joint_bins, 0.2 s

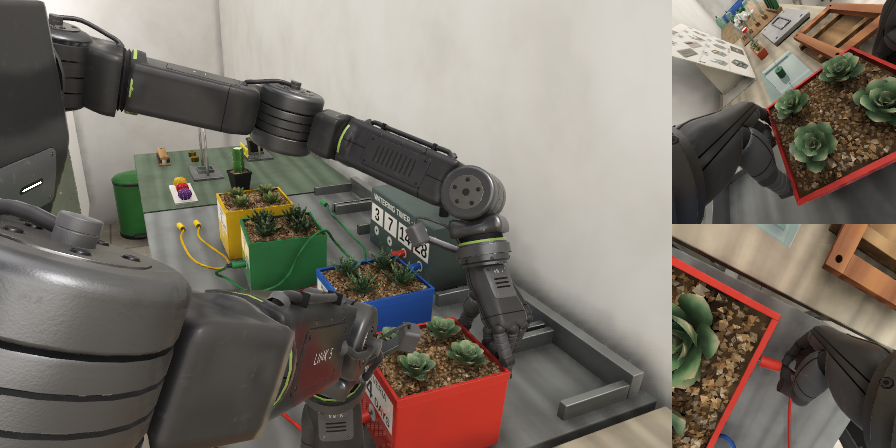R joints 83 19 -117 92 87 -45 153, 460 37 854, -11 80 -59, 13 -58 -80, 0, tips 11 35 90, 15 47 92, 6 38 53, -8 37 47, -18 35 43. L joints 74 26 -87 57 103 -55 -37, 621 108 905, -13 5 -99, -47 88 10, 44, tips 5 -2 100, 10 -81 102, 5 -36 63, -8 -34 55, -18 -33 50. Torso joints 772. Base. Camera 492 -432 1300, -8 92 -38, 100 9 1

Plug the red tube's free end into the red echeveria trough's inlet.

127 126 130 123 134 125 124 0 128 128 128 128 128 128 128 128 128 128 128 128 128 128 128 128 128 128 128 128 128 128 138 130 127 127 130 129 128 128 128 128 128 128 128 128 128 128 128 128 128 128
